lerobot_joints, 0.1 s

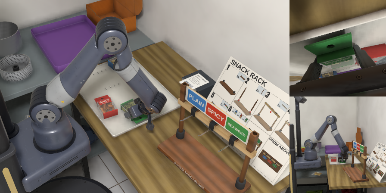R joints 35 48 102 -137 -61 31, 405 -77 24, 9 66 -74, -99 13 0, 70. Torso joints 451. Base. Camera -328 -943 1121, 50 55 -67, 74 -68 0
{"j1.pos": 34.6, "j2.pos": 47.6, "j3.pos": 101.6, "j4.pos": -137.1, "j5.pos": -61.0, "j6.pos": 31.3, "grip.pos": 63, "t1.pos": 451.3, "forward.pos": 0.0, "left.pos": 0.0, "turn_left.pos": 0.0}

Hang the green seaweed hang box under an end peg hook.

{"j1.pos": 34.5, "j2.pos": 47.5, "j3.pos": 101.5, "j4.pos": -137.2, "j5.pos": -61.1, "j6.pos": 31.5, "grip.pos": 62, "t1.pos": 451.3, "forward.pos": 0.0, "left.pos": 0.0, "turn_left.pos": 0.0}
